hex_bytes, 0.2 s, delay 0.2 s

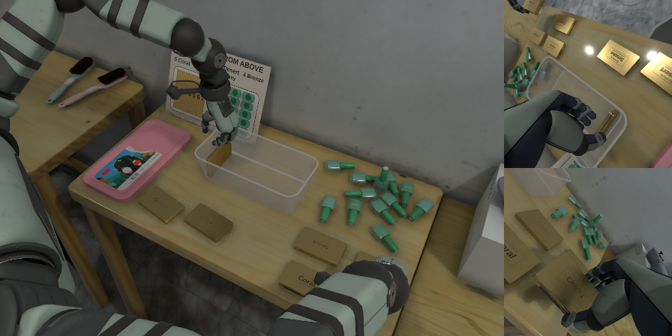R 212 717 399, 1 100 0, 51 -1 86, 55, tips 13 4 104, 18 71 105, 3 71 105, -10 71 102. L -97 664 764, -39 86 32, -70 -50 51, 22, tips 13 -22 104, 18 -57 105, 3 -57 105, -10 -57 102. Base. Camera 795, -1 71 70, 100 1 0

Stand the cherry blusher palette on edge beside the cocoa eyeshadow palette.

90B8057AF8B882985882D7FD8157F98008008008007F27F38008008008B57DE7727D46DE959B9B800800800800800800800800800800800800800800800
